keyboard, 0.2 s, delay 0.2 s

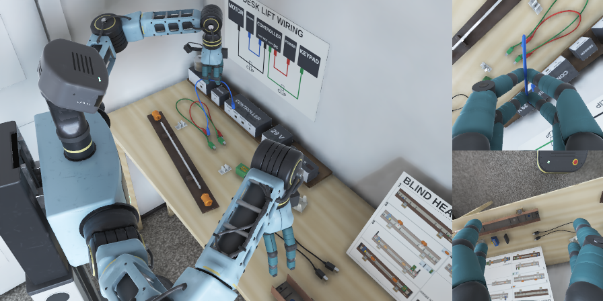R 80 744 473, 0 100 0, -37 0 93, 112, tips 19 -66 131, 19 66 131, -19 66 131, -19 -66 131. L -45 886 1178, 0 100 0, 18 0 98, 0, tips 18 2 131, 19 -8 131, -19 -6 131, -19 7 132. Base. Camera 1142, 0 72 69, 100 0 0

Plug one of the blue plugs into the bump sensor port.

L> d23 r9 s26 e5
